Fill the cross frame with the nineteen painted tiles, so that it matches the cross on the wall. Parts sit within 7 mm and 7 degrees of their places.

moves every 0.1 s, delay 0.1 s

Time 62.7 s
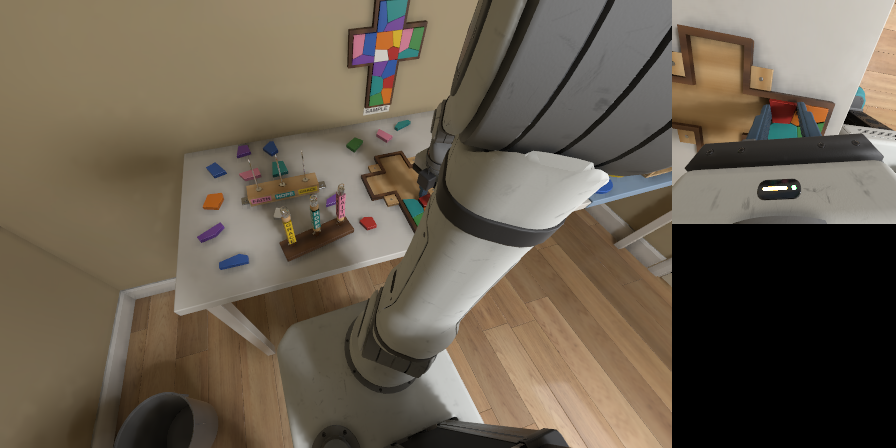C555 R558628356511599507551501414037e527513282

hold
R501500499499500500510
R501500499499500500507
hold
hold
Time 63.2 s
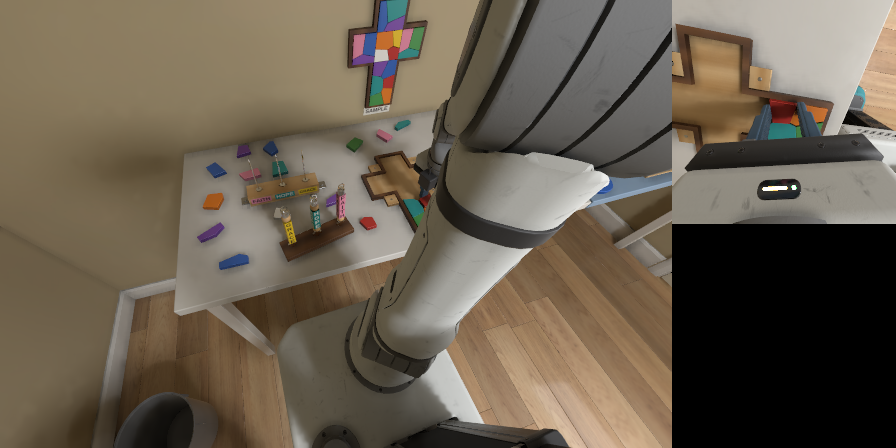C555 R558628356510599507552501414039e527513282

R500499500
R499495500
R495490502500498500509
R480487510500492500500
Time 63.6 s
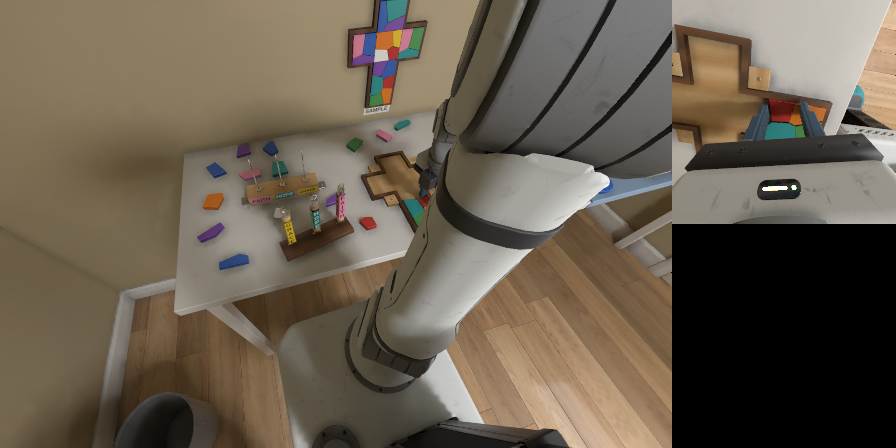C555 R558627355511599507551500414044e526513281

R464488519499485501500
R451492525499481502500
R445496528499479502500
R442499529499477502500
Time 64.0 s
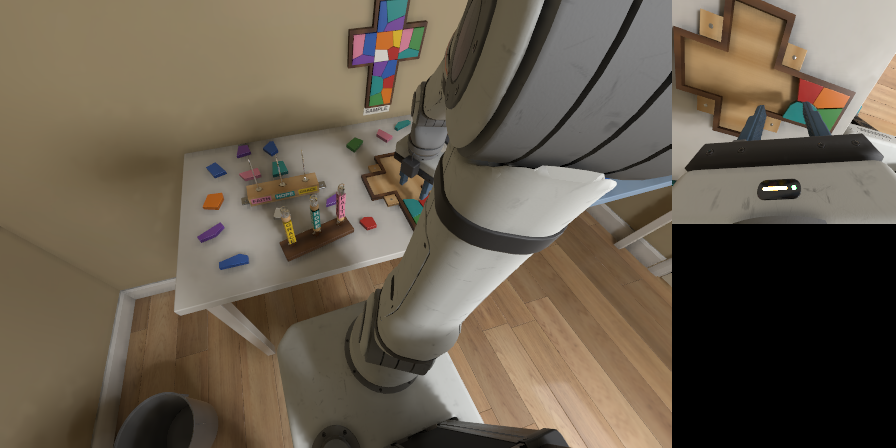C555 R544622363508599508567500426053e525513281

R442500530499477502500
R442500530499477502500
R441500529498477501500
R441501529498477501500
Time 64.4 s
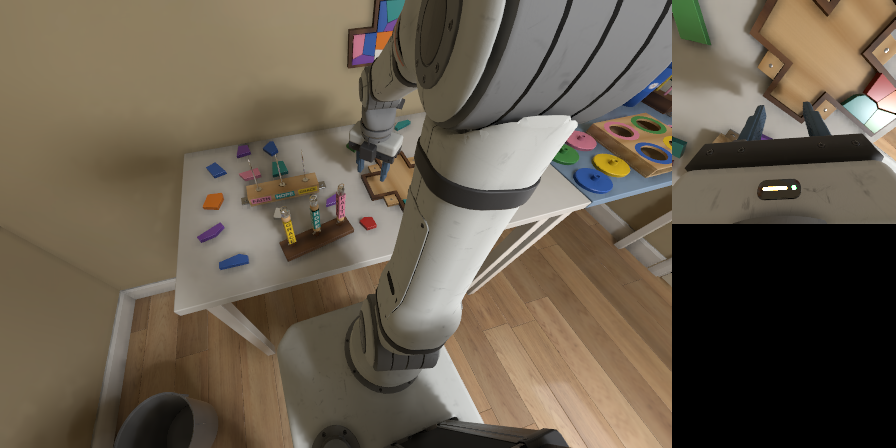C555 R519622375504600508588500453053e523514292

R442501529499477502500
R442500529498477502500
R442500529498477501500
R442501529498477501500
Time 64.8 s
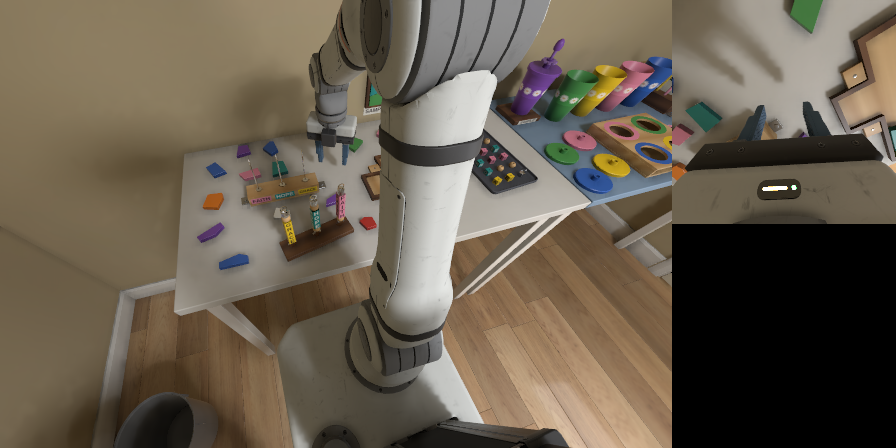C555 R494622388501600506599500485053e516518306

R442501529499477501500
R443500529499477500500
R444501529498478500500
R448502527498479500500
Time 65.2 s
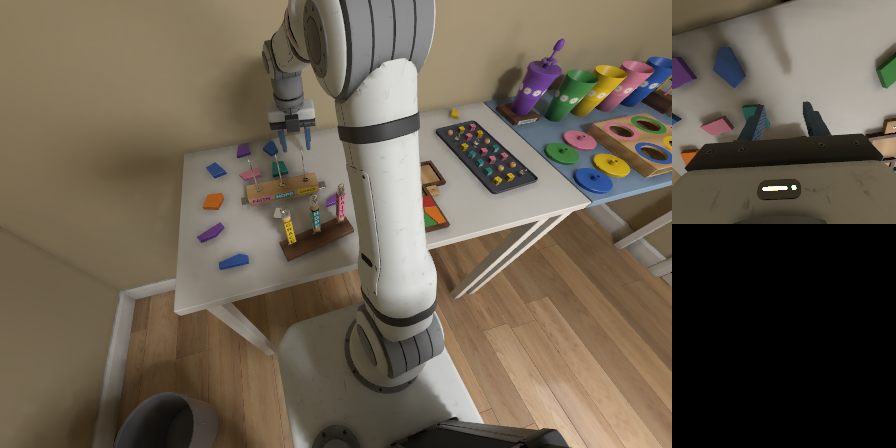C555 R468622400500600503598499520053e504525321

R454504523499482500500
R470506514500488501500
R486508507500495501500
hold
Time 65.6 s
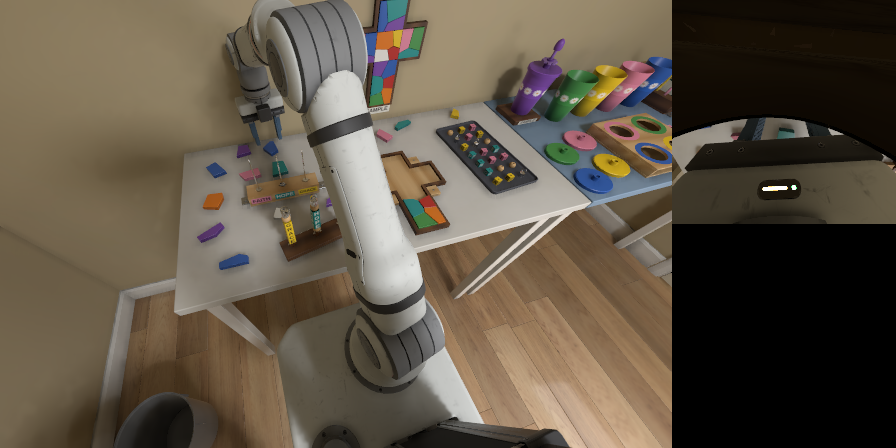C555 R450624409500600501590500545053e493536332

R499502501
hold
hold
R502507500500501500500
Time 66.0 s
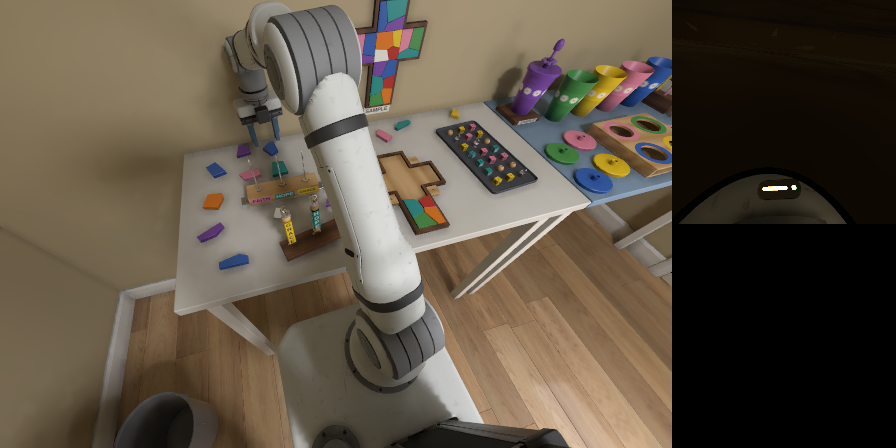C555 R448625410500600500589500545053e492537333

R503513500500502500500
R502513500
R501509499
hold
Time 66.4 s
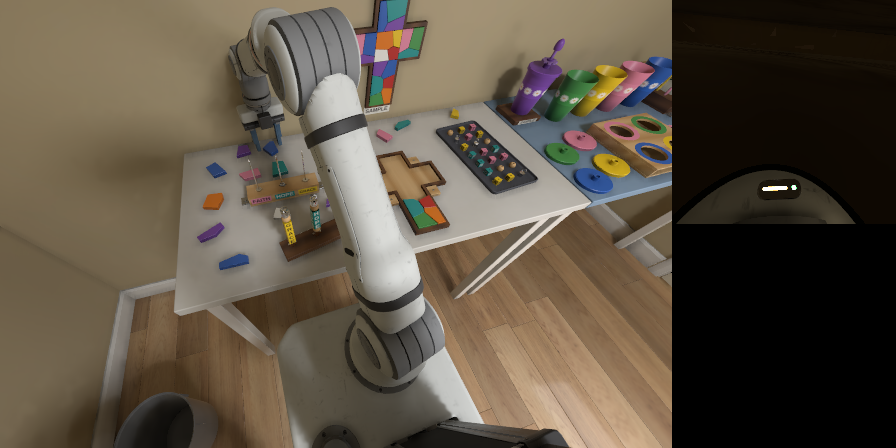C555 R449630410500600500590500544053e492538334

R500501500
R500500500500500500479
hold
hold
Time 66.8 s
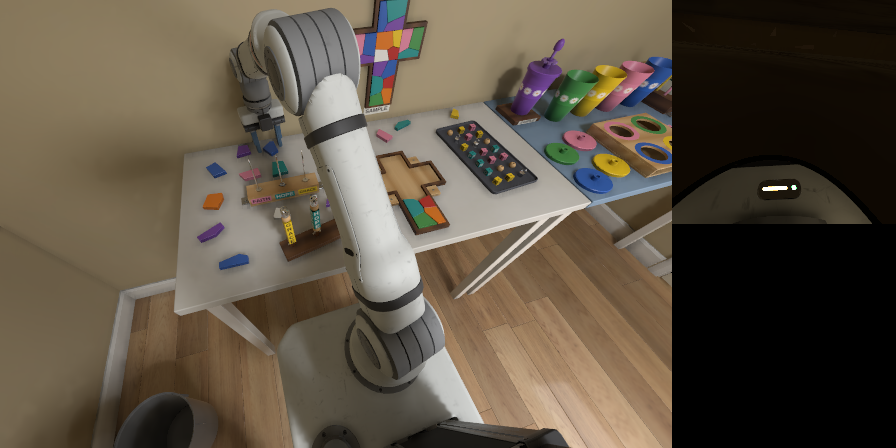C555 R449631410500600500590500544049e492538334

hold
hold
hold
R500499500501500500493
hold
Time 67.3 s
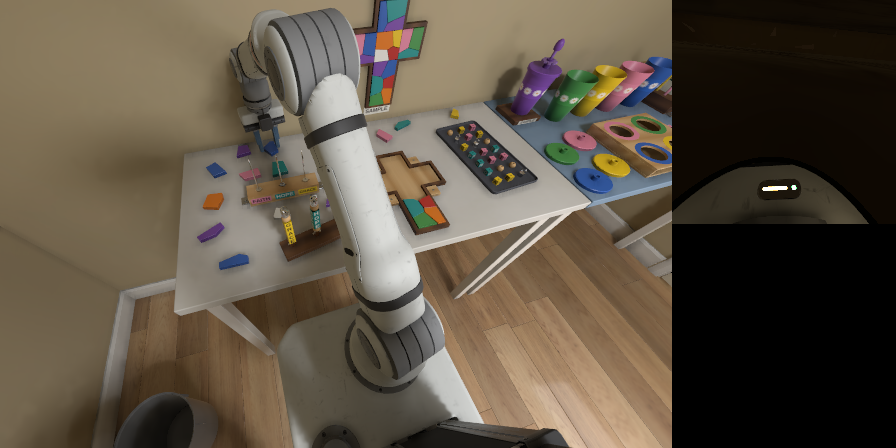C555 R449631410500600501590500544038e492538334

hold
hold
R501495499499502500500
R503489498499505500500
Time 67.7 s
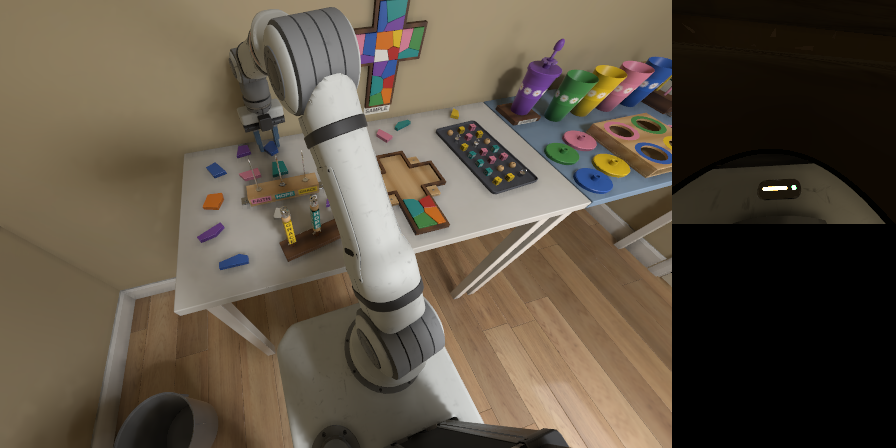C555 R449631410500600501590500543038e492538334

R512485495500515500500
R524484490500526500500
R533487485500534500500
R538492483500539500500
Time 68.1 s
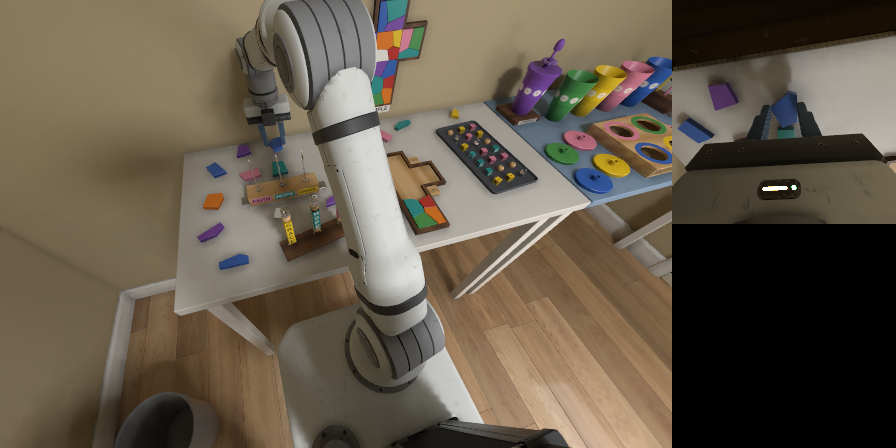C555 R456624407500600501599500516038e496533330

R540496482500540500500
R540498482499541500500
R540499482499541500500
R541499483500541499500
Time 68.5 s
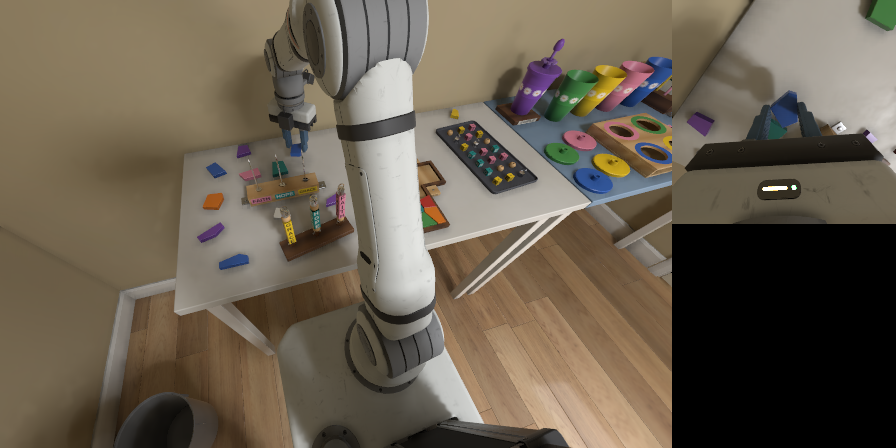C555 R474623399499600501590501456038e505526322

R541499482500541499500
R540500482500541500500
R541500482499542500500
R541499482499542500500
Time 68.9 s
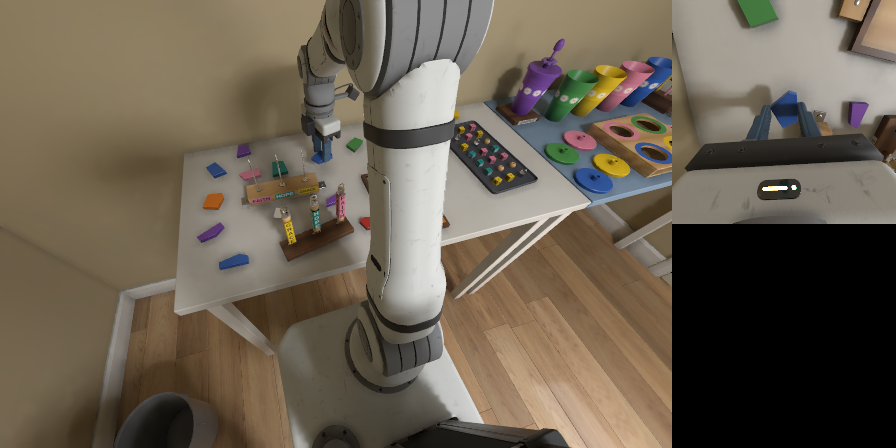C555 R492623392499600501547501412038e513520313

R540500482500541499500
R540500482500541499500
R541500483500541500500
R541500482500541500500
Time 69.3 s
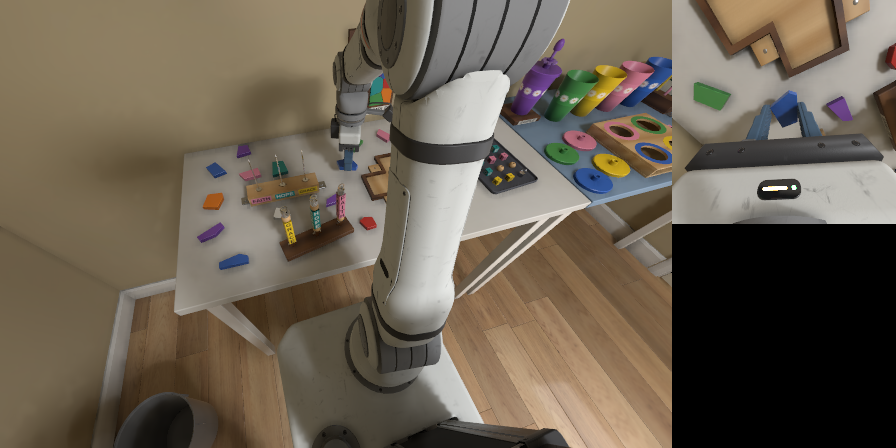C555 R510623384500600501486501401038e520517305

R540500482499541500500
R540499482499541499500
R541500482500541499500
R540500482500541499500
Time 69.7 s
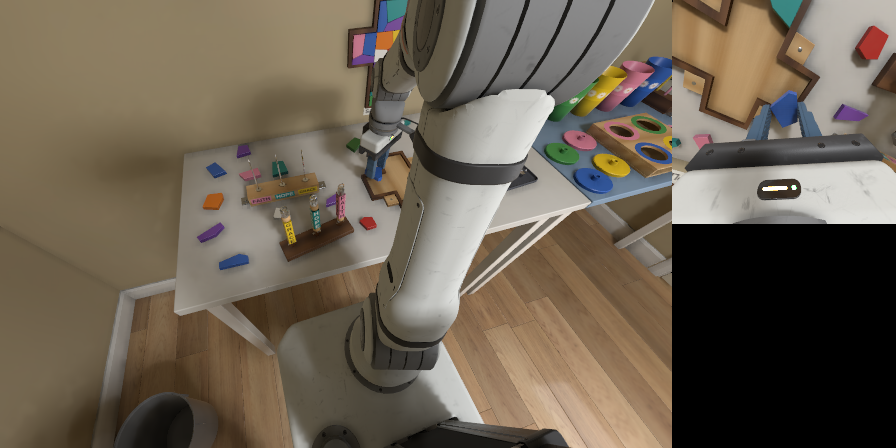C555 R527623376500600501430500428038e525515297

R540500483499541500500
R540500483499540500500
R537501484500537499500
R531503486500532499500
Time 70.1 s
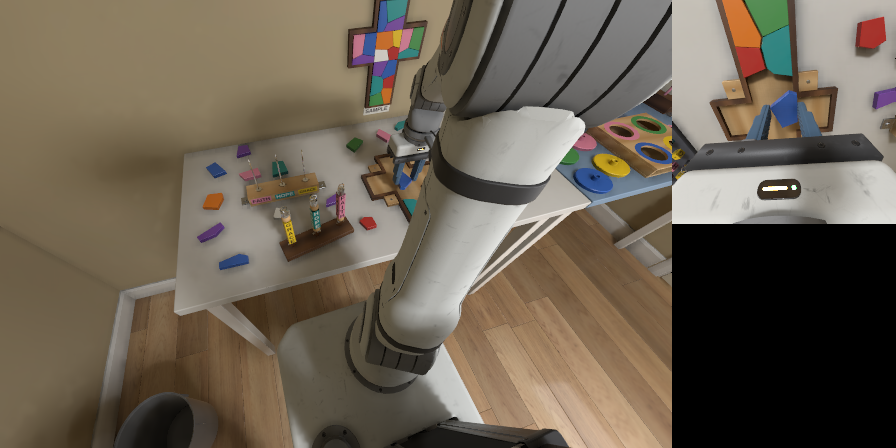C555 R545623368499600501402500481038e528514292

R521505491500521499500
R512505495500511499500
R505504498
hold
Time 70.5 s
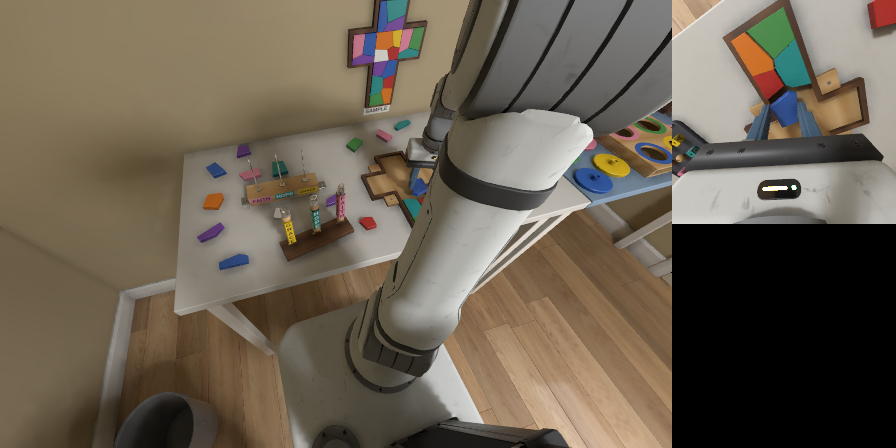C555 R553625365501600501400501509038e529514291

hold
hold
R500502500
R500505500
R500507500
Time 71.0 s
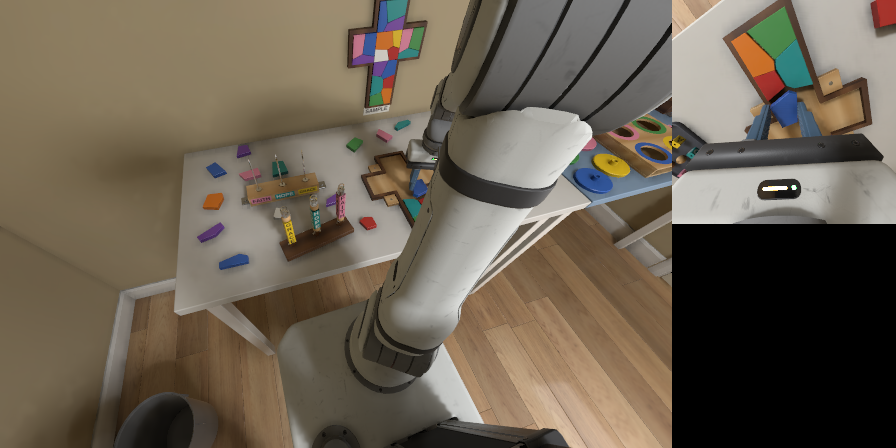C555 R553626365501600501400501509038e529514291

R500507500
R501504499
R503502498
R503501497
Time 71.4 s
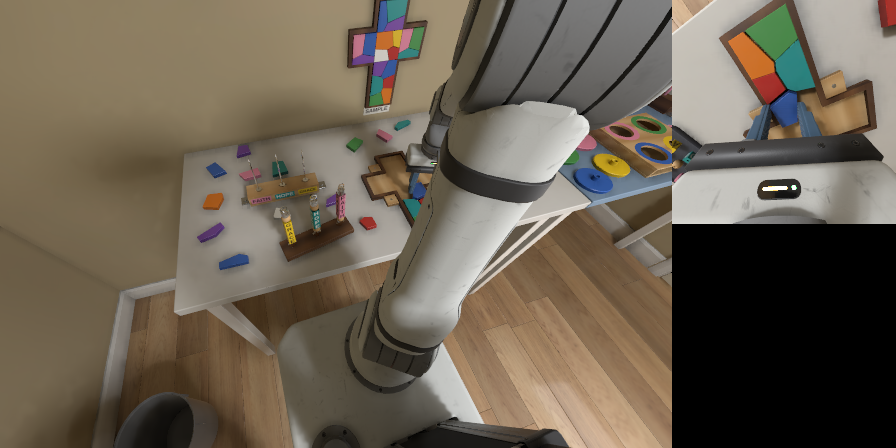C555 R554628364501600501400501509038e530514293

R503500497
hold
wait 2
R501500500500500500510
R501500500500500500507
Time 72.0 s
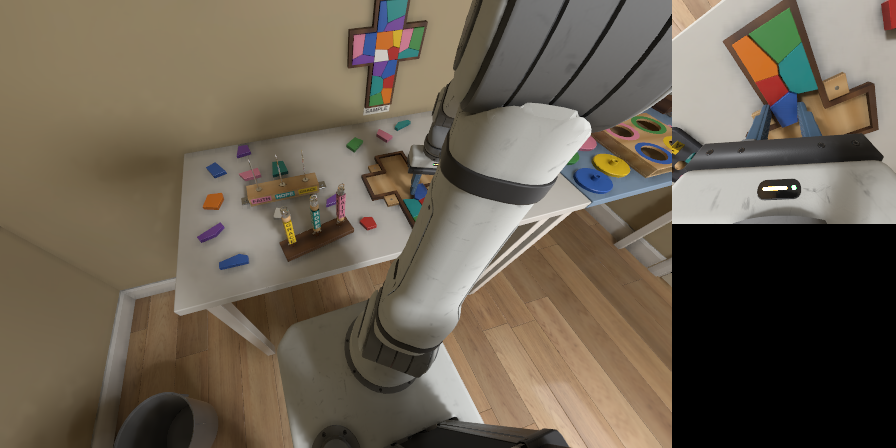C555 R554628364501600501400500509038e530514292

hold
hold
R499497500
R499493500
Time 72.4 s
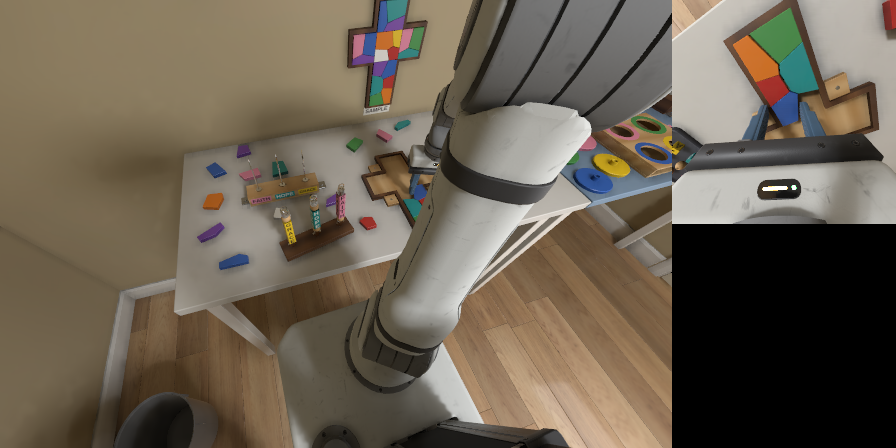C555 R555628364500600501400500509045e530514292

R493489509500496500521
R481487524500489500500
R471489538499483500500
R465494545499479500500
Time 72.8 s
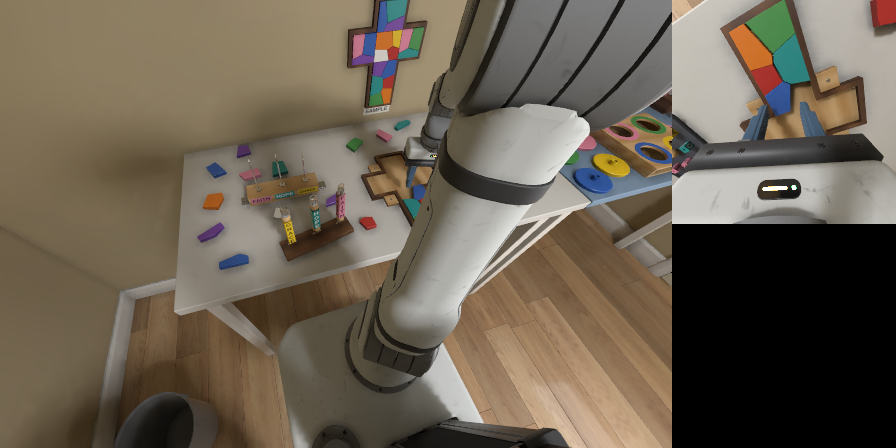C555 R551624369501600501400501501047e529514293

R462498549500478500500
R460499550501477501500
R461500550501477501500
R461500550500477501500
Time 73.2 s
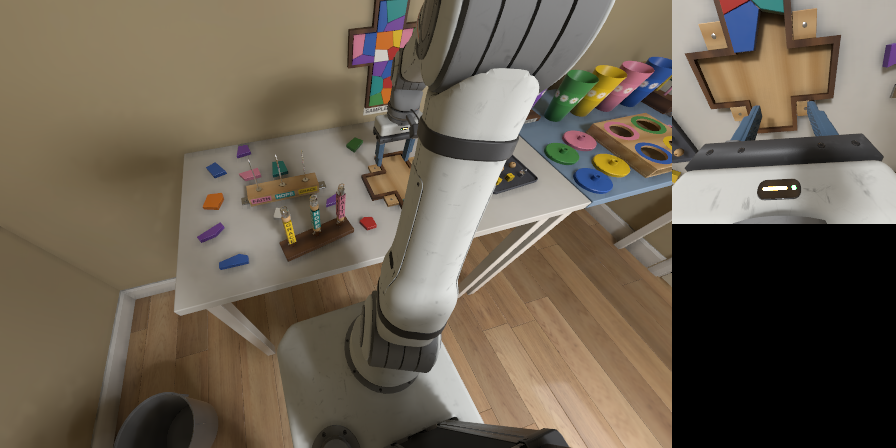C555 R535622389501600500405501469066e527518308

R462501548500478500500
R465503545501480500500
R474505534501485501500
R486507519500492501500
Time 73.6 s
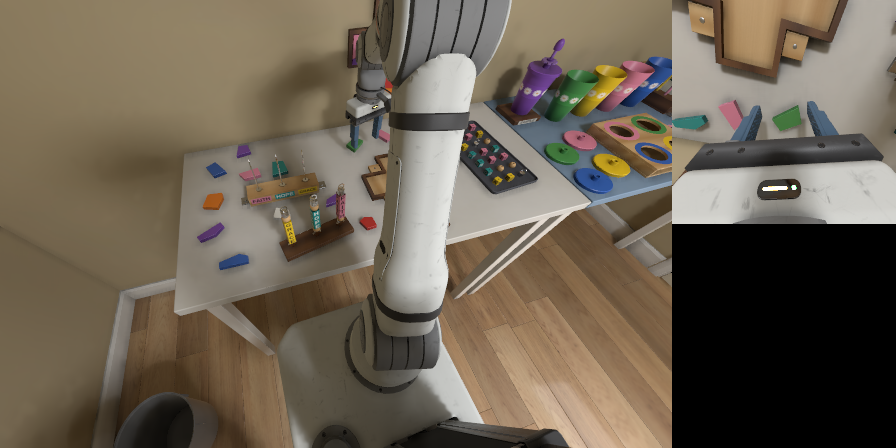C555 R518623410501600500420501440066e522525325

R495506508500497500500
R499503502501499500500
hold
hold
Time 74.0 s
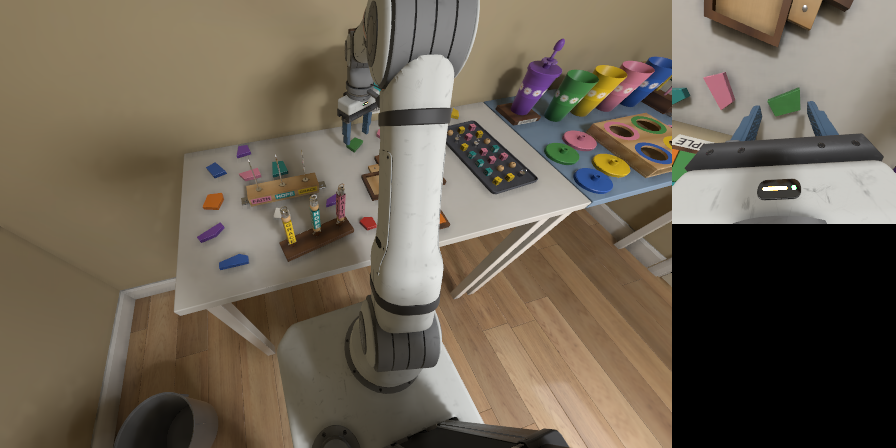C555 R514626415501600500425501434066e520528330

hold
R500507500
R500513500500499500500
R500513500
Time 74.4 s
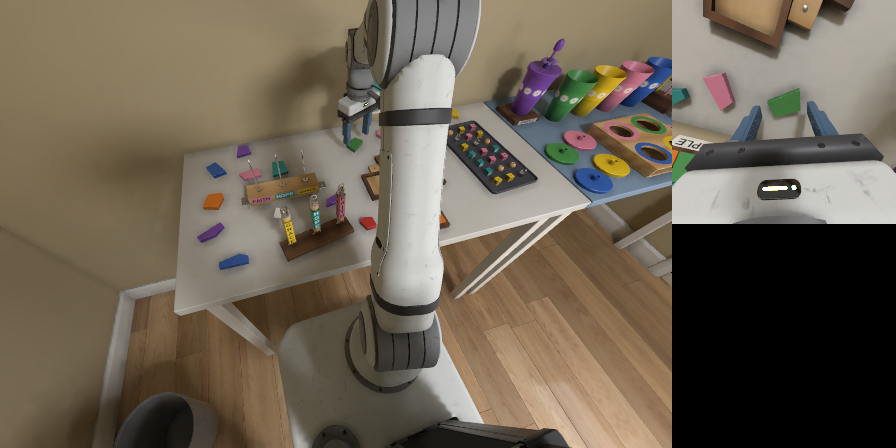C555 R514627415500600501425501434066e520528330

R500509500
R500505499
hold
hold
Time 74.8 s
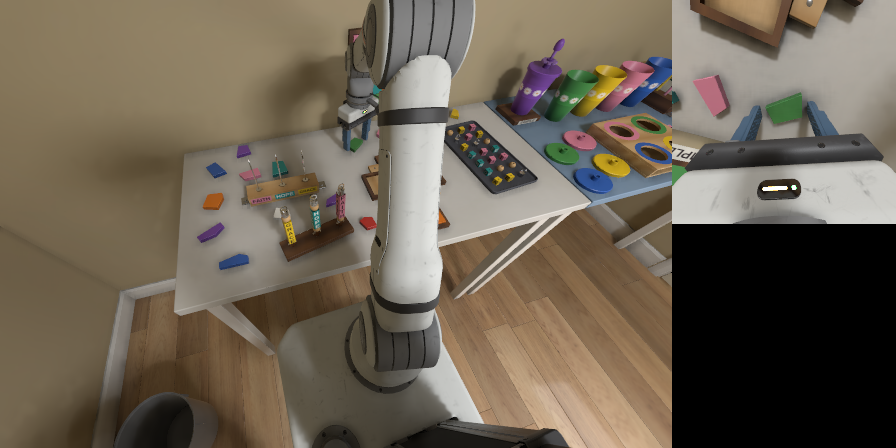C555 R514631415500600501426501433066e520529332

R500499500500500500480
hold
hold
hold
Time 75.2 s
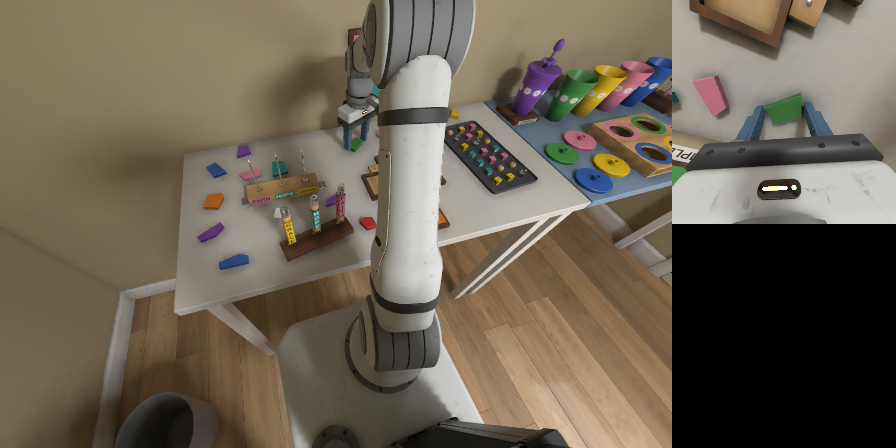C555 R514631415500600501426501433053e520529332

hold
hold
R500500500500500500493
R500500500500500500504
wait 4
R501495500
R503490498500498500500
R514485491500492500500
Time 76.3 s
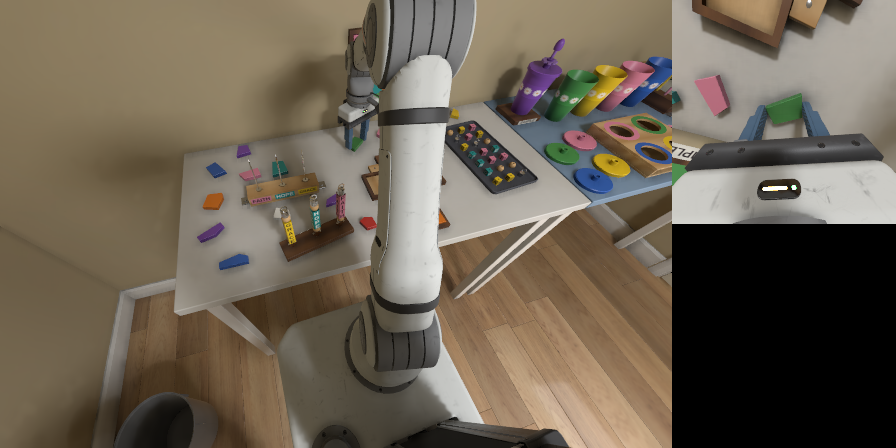C555 R514630415500600501426501433051e520529331

R527483484500486500500
R539486477500481500500
R546492473500478500500
R549496471500478500500
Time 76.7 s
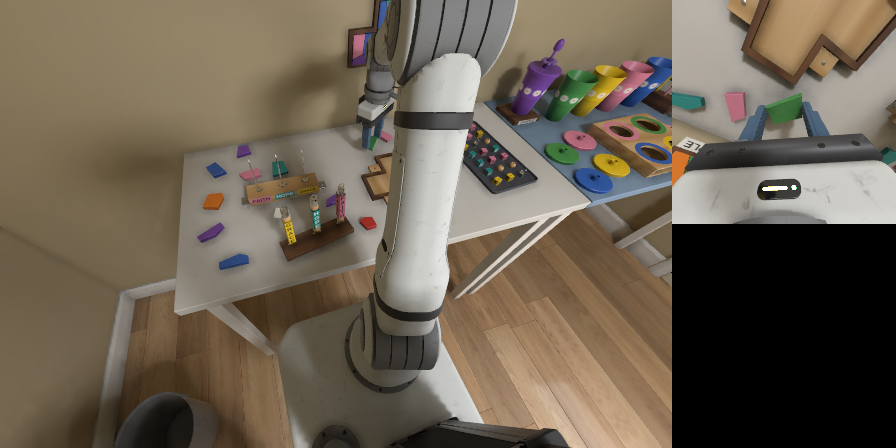C555 R528624407500600501443501418051e525525324

R549498471500477500500
R549500471499477499500
R549501471499477499500
R545501473500479499500
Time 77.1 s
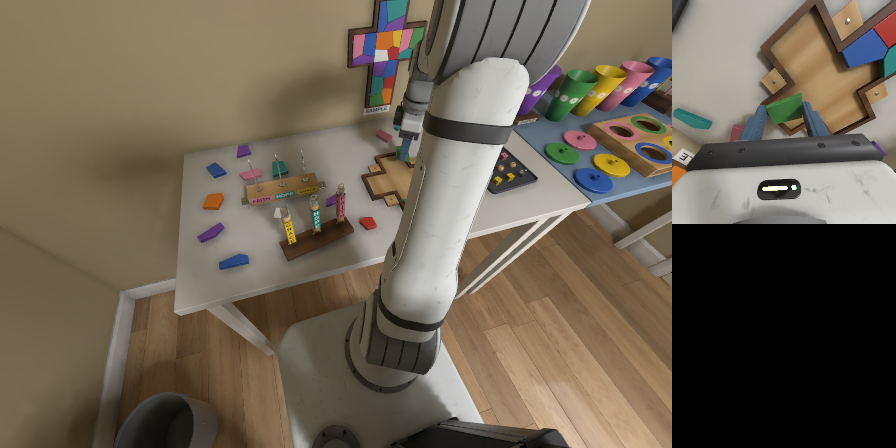C555 R549623394500600501475501403051e532520314

R539503477500482499500
R526505485500487499500
R514506493500493500500
R505504497
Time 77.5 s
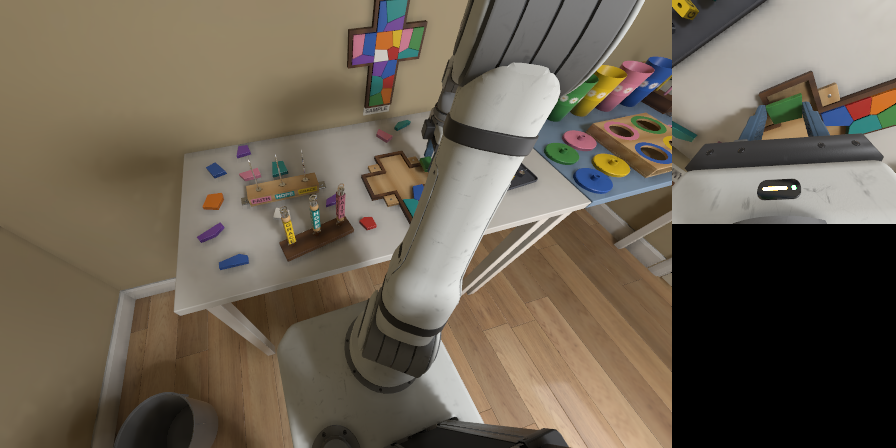C555 R563625386500600501498501400051e536519309

hold
hold
hold
R500502500
R500505500
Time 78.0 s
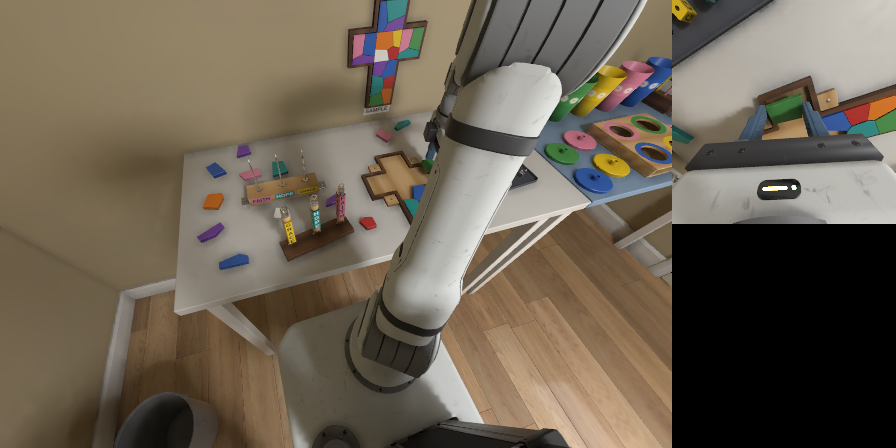C555 R564625386500600501499501400051e537519309

R500507500
R500507501
R501506503
R502505504
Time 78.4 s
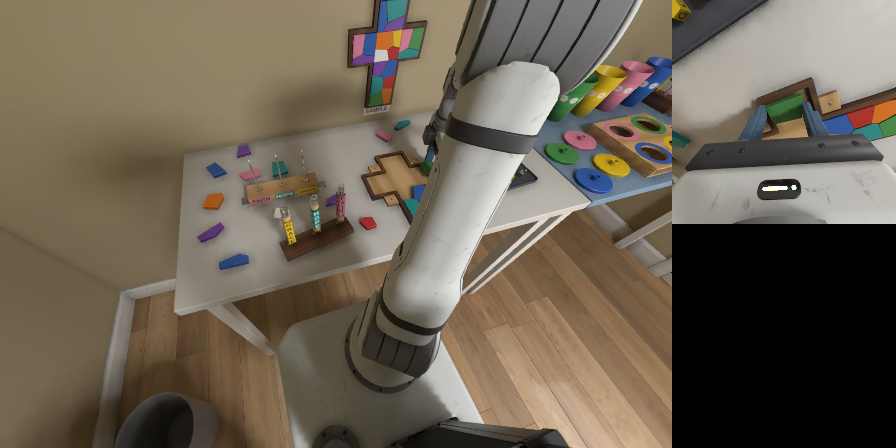C555 R564628386500600501499501400051e537520311

R502503503
hold
hold
R500500500500500500510
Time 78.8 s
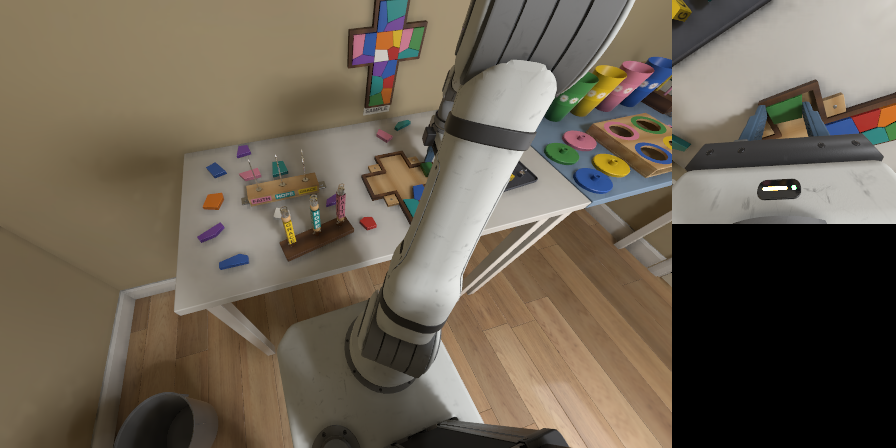C555 R565630387500600501499501400051e538520313

R500500500500500500507
hold
hold
R500497500
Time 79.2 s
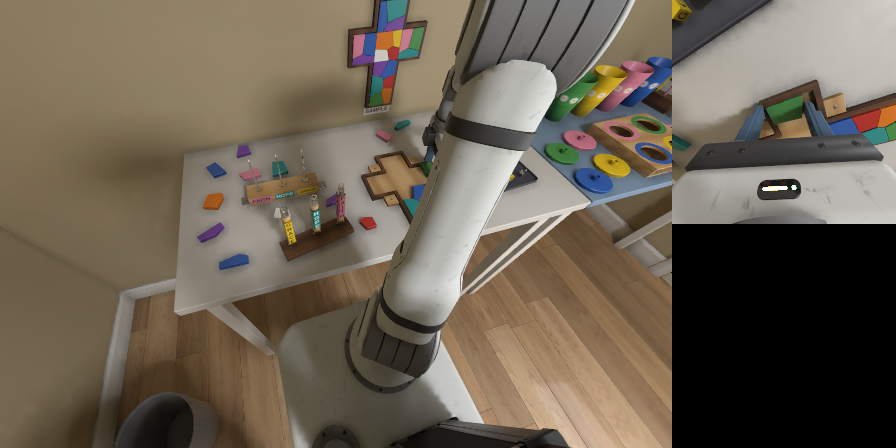C555 R565630387500600501499501400058e538520312

R500492501500499500500
R499488506500491499517
R497487516500478498500
R495488525500468498500
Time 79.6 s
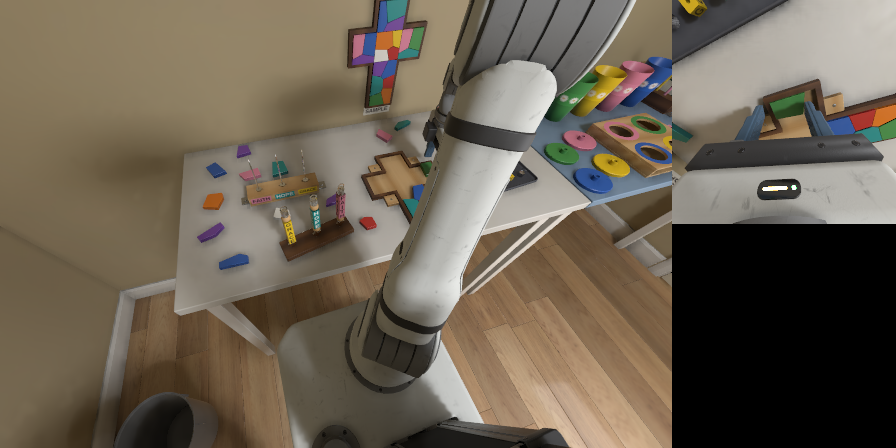C555 R564626389501600501509501400058e537520312

R495491531501461498500
R494494534501457498500
R493497536501456498500
R492499537502456498500
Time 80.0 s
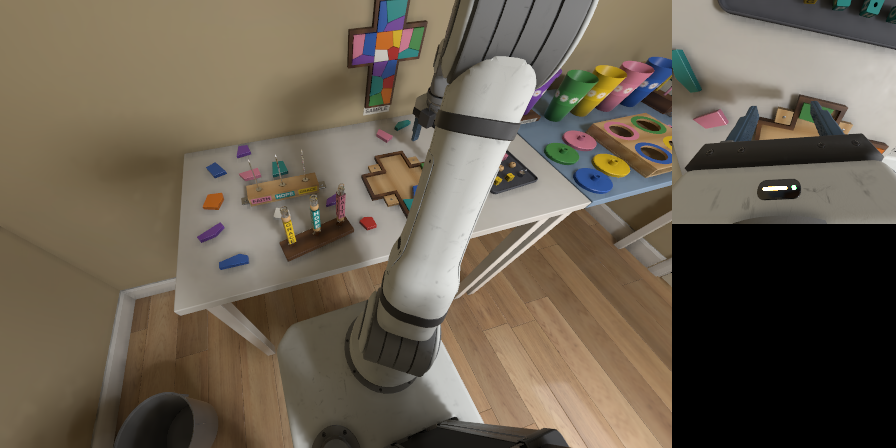C555 R562622403503600503564500423075e537523319

R492499537503456499500
R492499537503456499500
R493500537503456499500
R492500537503456500500
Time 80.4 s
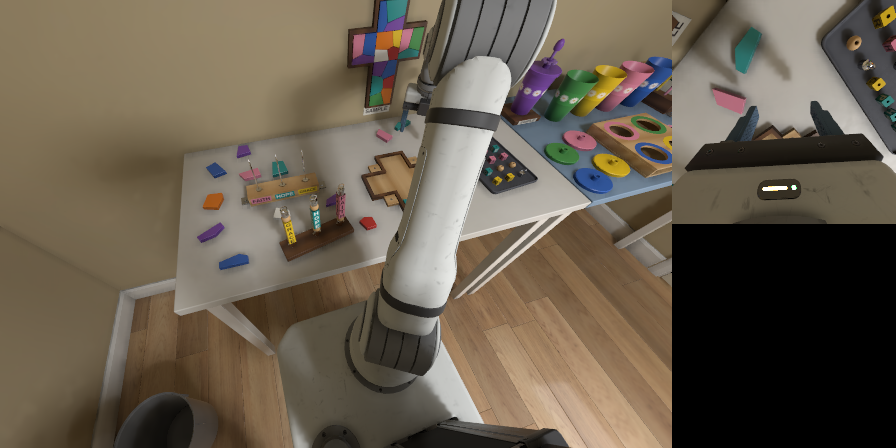C555 R558622419502600508598500479075e537528328

R492501536503456500500
R492502534503458500500
R493503530502462501500
R494504523502471501500
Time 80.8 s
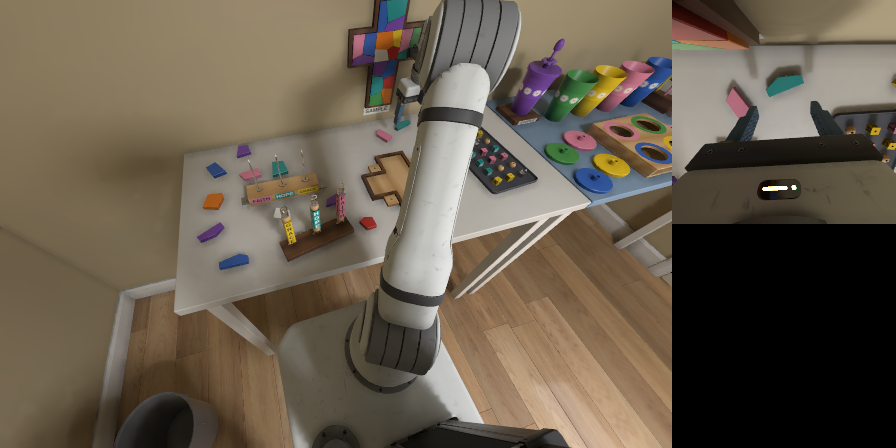C555 R555623434496599510591499542075e538536339

R497506513501483500500
R499505505501493500500
R500503502501498500500
hold
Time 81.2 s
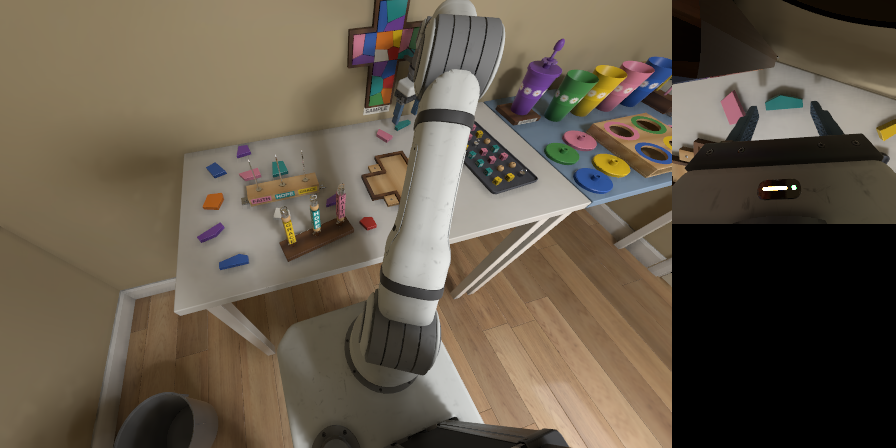C555 R554625439493599510579499561075e539542345

R500499500500500500500
hold
hold
R500507499
R500514499
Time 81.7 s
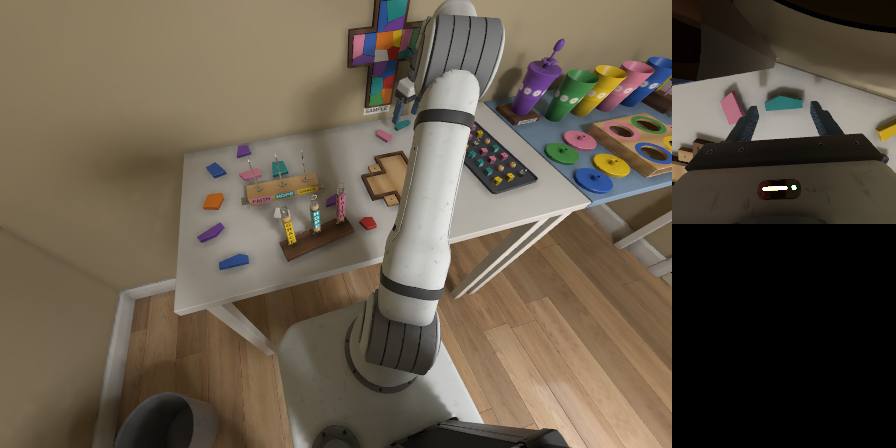C555 R554625440493599510579499561075e539542345

R500514500
R500509500
hold
R500501500
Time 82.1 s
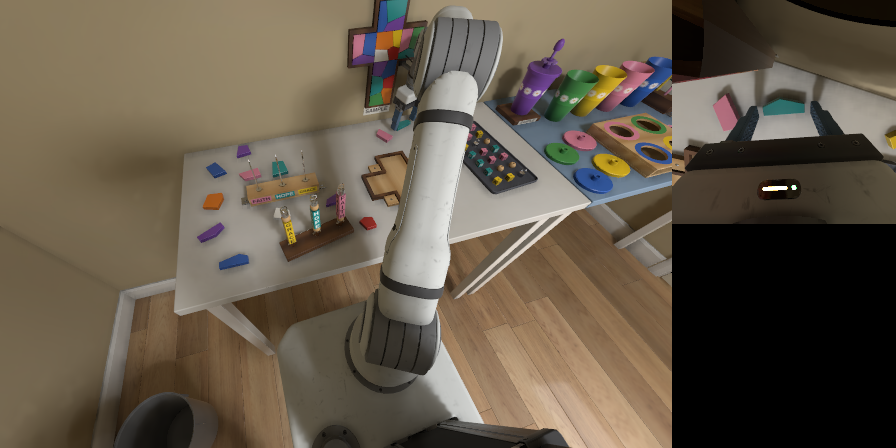C555 R554630439493599510579499561075e540543346

R500500500500500500479
hold
hold
hold
hold
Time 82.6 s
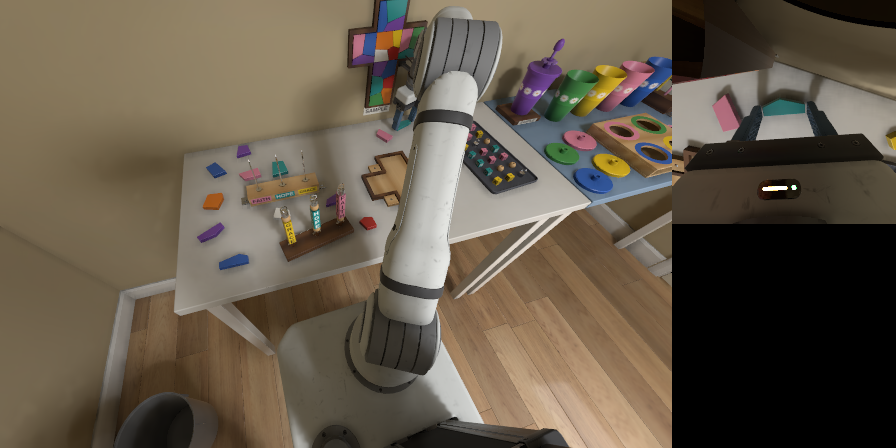C555 R553631439493599510579499561061e540543347

hold
hold
R500500500500500500492
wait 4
R500495499
R501489496500501500500
R503484481500504500500
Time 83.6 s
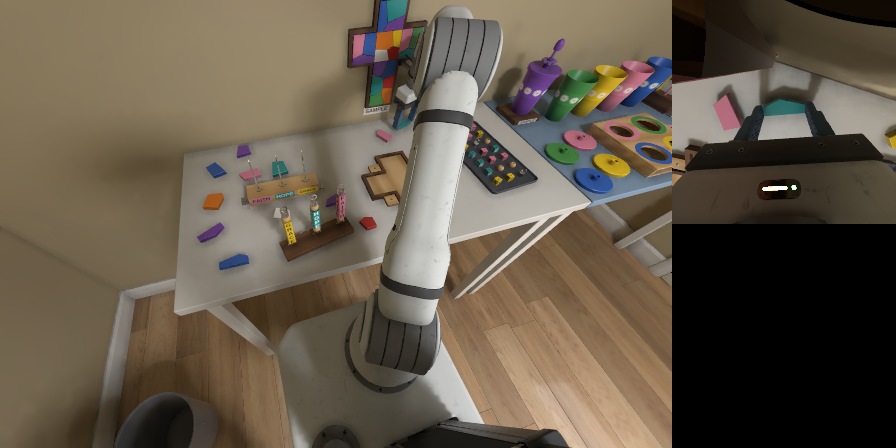C555 R553629439493599510579499561060e539543346

R505482464500507500500
R506485449500509500500
R506492441499510500500
R507497438499510500500
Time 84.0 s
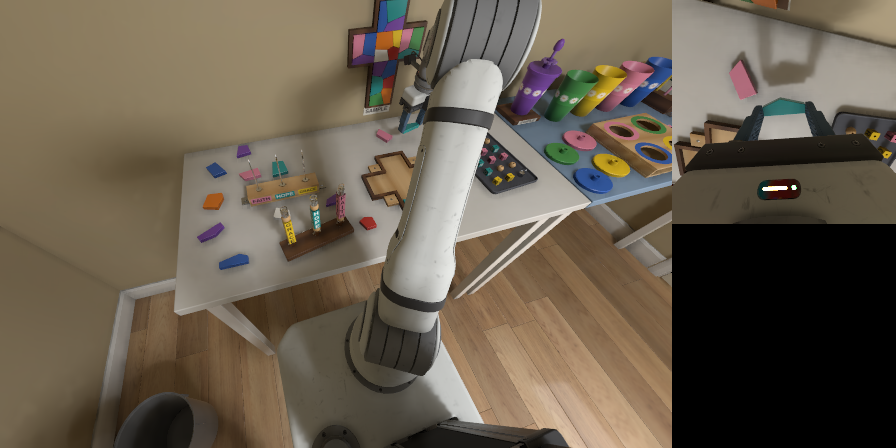C555 R556623422494599512585499552060e539532334

R507499438500510500500
R507500438500511500500
R507500439499511500500
R507501443499510500500
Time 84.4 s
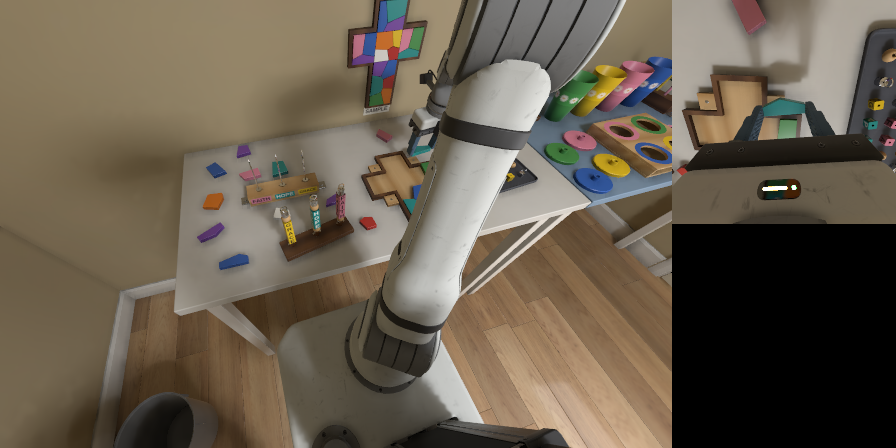C555 R559623395496599513593499537060e536520312

R506503450499508500500
R504505466499505500500
R503506483499503500500
R501504495
